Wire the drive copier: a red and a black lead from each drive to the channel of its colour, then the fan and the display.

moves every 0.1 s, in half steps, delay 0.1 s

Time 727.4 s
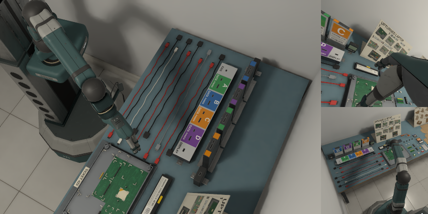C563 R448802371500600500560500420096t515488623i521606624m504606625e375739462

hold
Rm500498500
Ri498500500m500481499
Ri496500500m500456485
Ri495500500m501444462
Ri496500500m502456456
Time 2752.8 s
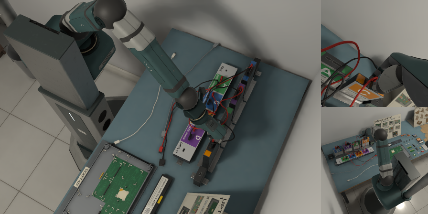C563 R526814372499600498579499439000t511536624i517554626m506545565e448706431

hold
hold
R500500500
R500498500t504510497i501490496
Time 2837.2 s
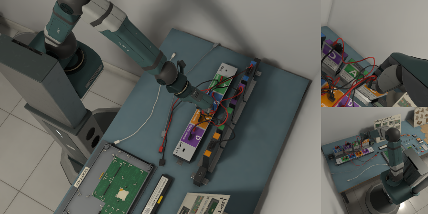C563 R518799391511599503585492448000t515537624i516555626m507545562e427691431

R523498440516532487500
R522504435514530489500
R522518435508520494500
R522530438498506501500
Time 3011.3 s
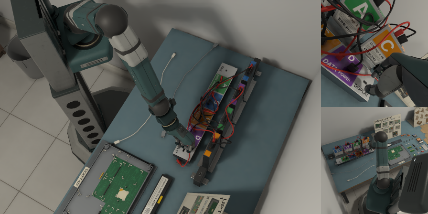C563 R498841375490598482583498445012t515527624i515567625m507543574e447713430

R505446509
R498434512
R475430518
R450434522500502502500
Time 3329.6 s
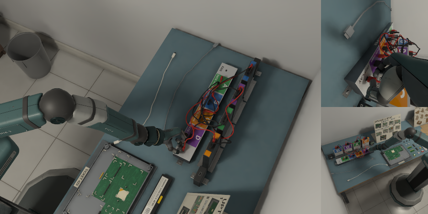C563 R497845374550574456561506579002t517535606i519560608m506546563e409727366

hold
hold
R500500500
R500500500502502499500
R500502500
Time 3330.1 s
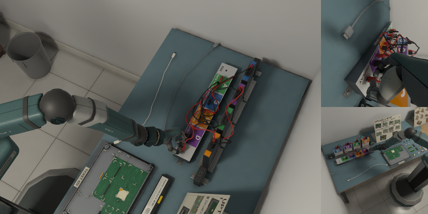C563 R498845374550574456562505579002t517535606i519560608m506546563e409727366

R499502498502502499500
hold
R500500500
hold
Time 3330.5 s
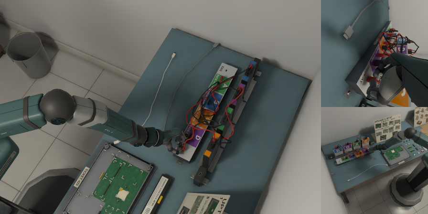C563 R497845374551574456562504578002t517535606i519560608m506546563e409727366

hold
R500500500
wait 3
R500500500503502498500
R502502499505504496500
R500502497505504496500
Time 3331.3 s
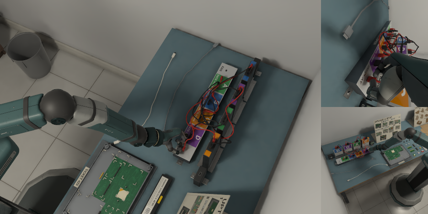C563 R498845374551574457563502578002t517535606i519560608m506546563e410728366

R499502498506504498500
hold
hold
hold
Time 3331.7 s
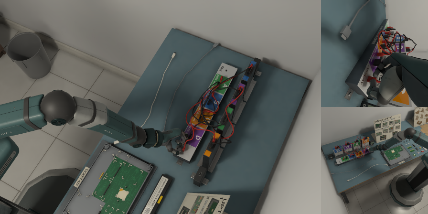C563 R498845374551575458565499576002t517535607i519560608m506546563e410728365

hold
Ri500495497
Rt501503498i500497498m500499502
Rt501498499i500501499m500498507
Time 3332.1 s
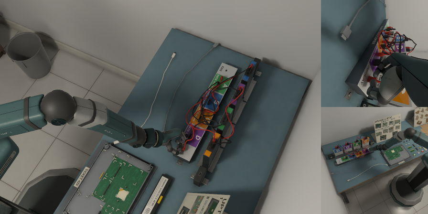C563 R497846374551575458565499576002t517535606i518560608m506545563e410728365

Rt501495500i500504500m500499507
Ri499505500m500498509
Rt500496501m500500506
hold
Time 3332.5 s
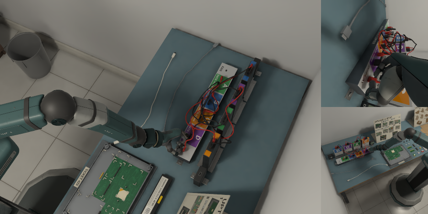C563 R498846374551575458565499576008t518530606i518564608m506543573e410728365

hold
Ri500499500
Ri500499500
hold
R500498500t500498500i500502500
R497486502
R495474506
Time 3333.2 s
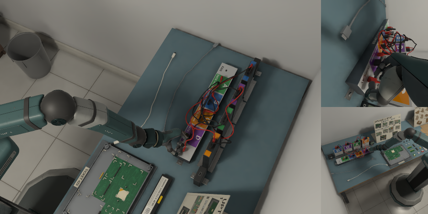C563 R497845374551575458565499576010t518529607i518565608m506543574e409727365

R490460510
R488450511500498500500
R487440512
R485436514503500500500
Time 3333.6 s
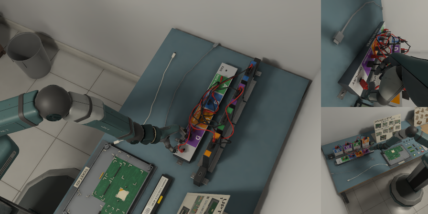C563 R495836376551575459564499577012t518528607i518566608m506544574e407717366

R484440512503500500500
R486450511
R489460508
R492470506500498500500
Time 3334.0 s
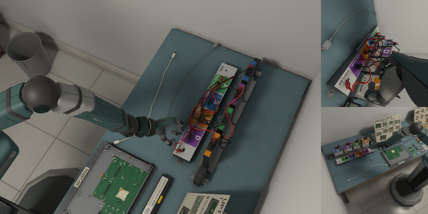C563 R492824379552576460563497577012t518528607i518566608m506544574e402707367

R494484502
hold
R500500500
hold
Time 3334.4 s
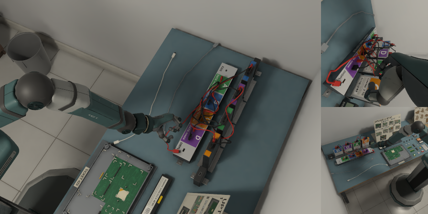C563 R491821379552576460563498578012t518528607i518566608m506544574e401705367

hold
Rt500497504i499504506
Rt500487513i497516515
Rt500474517i497530516
Rt499467513i499533509
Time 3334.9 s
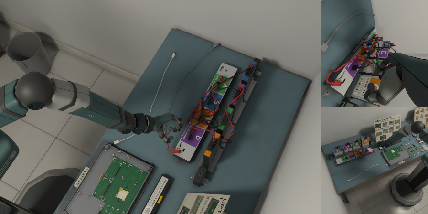C563 R491821379552576460563498578024t518521615i515576619m506544574e401705367

Rt500473505
Rt498485500i501510499
Rt498493498
Ri500501500
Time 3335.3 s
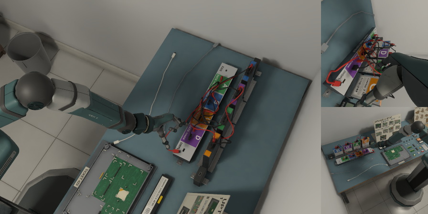C563 R491821379552576460563498578069t517490624i515605624m506544574e401705367

hold
hold
B506500500
B518500500
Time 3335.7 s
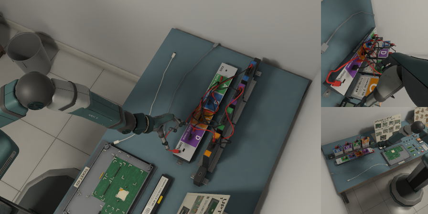C563 R491821379552576460563498578071t515488623i515606624m506544574e402705368

B531500500
B543500500
B552500500
B559500500
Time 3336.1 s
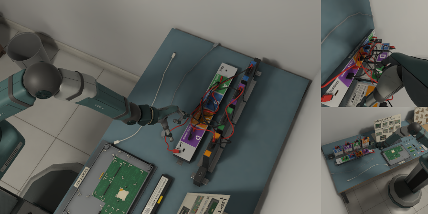C563 R498821392552576460563497578072t515488623i515606624m506544574e409705383

B563500499
B565500499
B564500500
B560500500
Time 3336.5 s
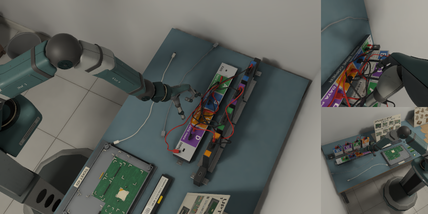C563 R510821416552576460563498578072t515488623i515606624m506544574e422705407

B554500500
B546500500
B535500500
B523500500
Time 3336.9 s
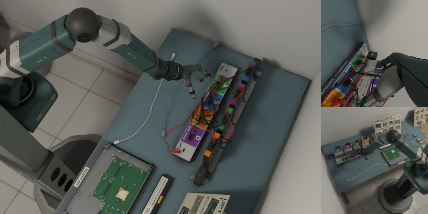C563 R520821436552576460563498578072t515488623i515606624m506544574e431705425

B510500500
hold
hold
R496492468508512504500t500516502i500490502 B501500500
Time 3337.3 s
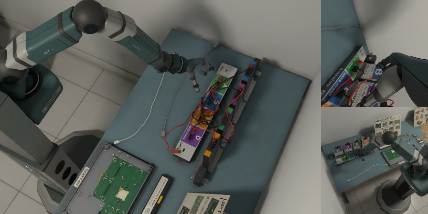C563 R522821439552576460563498578072t515488623i515606624m506544574e432705427

R495484439516524508500t500517502i500489502
R491480424522530509500t500515501i500488501
R487480422522532509500t500510500i500489500
R486480424520532507500t500510500i500489500
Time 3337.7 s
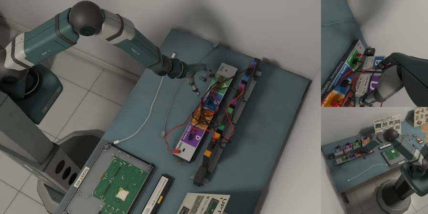C563 R520818427541583462576493565049t515504625i515593626m506544574e430700420

R485480426519530506500t500513500i500489500
R482482426519530506500t500511500i500489500
R480484426520532507500t500509500i500489500
R478490427520532507500t500508500i500488500
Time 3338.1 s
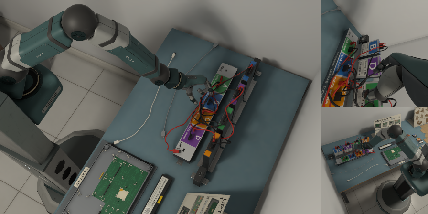C563 R516815412529590467589488545029t515517625i515580626m506544574e427695413

R478494429521532504500t500509500i500488500
R477502432520532503500t500501499i500496499
R474506432518532504500t501509498i501489498m500500498
R474512432518532504500t500503499i500496499m499500500
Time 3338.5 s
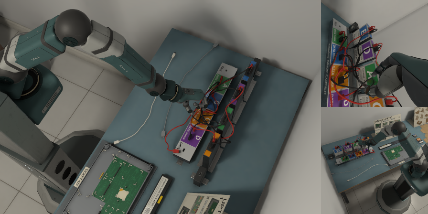C563 R511814398519595475597486520017t515524624i515569625m506544574e425693406

R474518435520532503500t501511498i501489498m500500498
R471524437518532501500t499499501i499502501m500500501
R469526435518532501500t500504499i500496499m501500500
R468528437518532501500t499496501i499506501m500500502
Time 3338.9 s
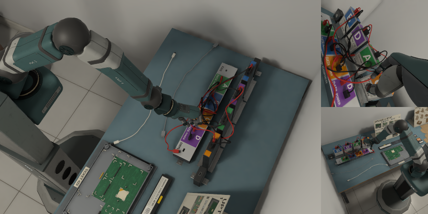C563 R505818385512598486599487495007t516530624i516562625m506543573e425695399

R467530439518532501500m500500501
R467532442518532501500
R467536445518532501500
R471550457516526501500
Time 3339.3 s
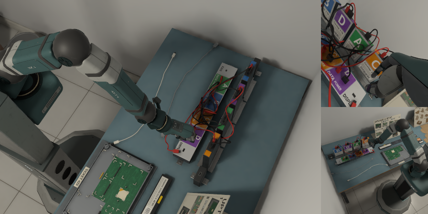C563 R498825374509600497595490470012t515528624i515566625m506543574e426698391

R481560472510518500500
R492558493
R503546508500498500500
R503528510498496501500
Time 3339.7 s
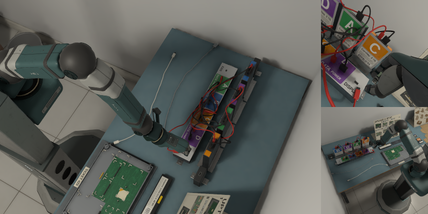C563 R495837370509600503591493459012t515528624i515566625m506543574e430707388

hold
hold
hold
R498498501493488508500t500502500i500499500
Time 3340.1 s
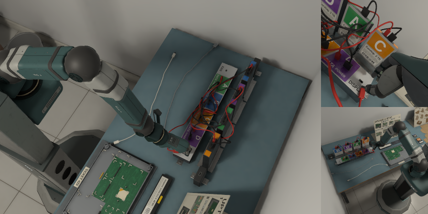C563 R495839371509600503592493461012t515528624i515566625m506543574e431708388

R498500501488478517500t501509498i501493498m500500498
R497498502487472522500t500503500i500499500m499500500
R494496502487472522500t501509498i501492498m500500498
R494494502486470521500t500499501i500502501m500500501
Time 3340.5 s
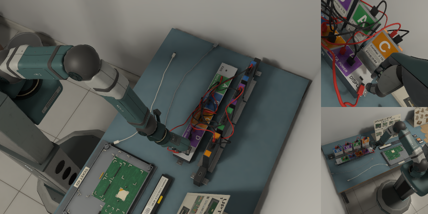C563 R494839371497600495597502476005t515533623i516563624m506543573e430706389

R494494502487470520500t501507498i501493498m500500499
R494494502488470521500t500499501i500502501m500500501
R494492502490470520500t501507498i501493498m500500498
R494492502490470520500t499497501i499503501m500500501
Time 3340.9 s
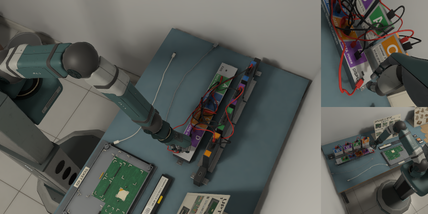C563 R492838370484597483599516497001t516536623i516560624m506543573e430705390

R492492503492470519500t499494501i499503501
R494494505492470519500
R494494505492468519500i499503501
R494496505493468518500
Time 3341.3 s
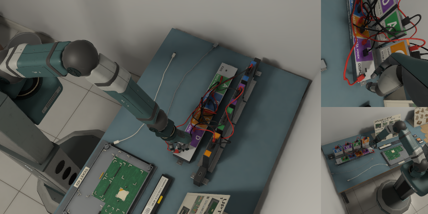C563 R490836371476593472594530518006t515532624i516562625m506543574e430705391

R495498506493468518500
R493502508495466516500
R494502509495466516500
R493502510495468516500
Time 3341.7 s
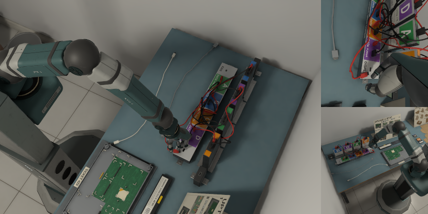C563 R489836372473588461582542538007t515531624i515563625m506543574e431706393

R493502510496468515500
R493502510498466517500
R494502509498466517500
R494502509498466514500
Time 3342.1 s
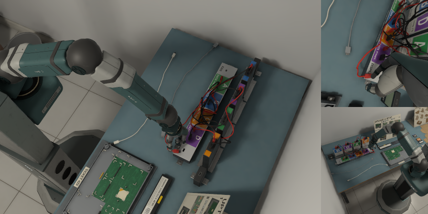C563 R488836373473584452565552556007t515530624i515563625m506543574e432708394

R496504511500466513500
R496506511500464513500
R496508511500464513500
R496508511500464510500
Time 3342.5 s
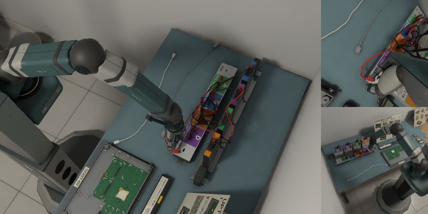C563 R487837375479581445543558569007t515530624i515563625m506543574e434710396

R495510514500464510500
R495514514502464509500
R496518511500466507500
R494524499501474504500
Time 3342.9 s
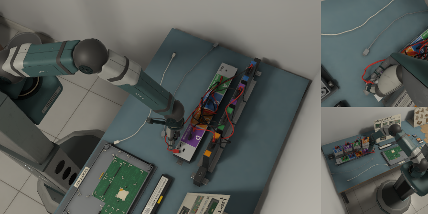C563 R486840378489580441519560578007t515530624i515563625m506543574e435712397

R496526491501484504500
R498518491
R499506496500498500500
hold
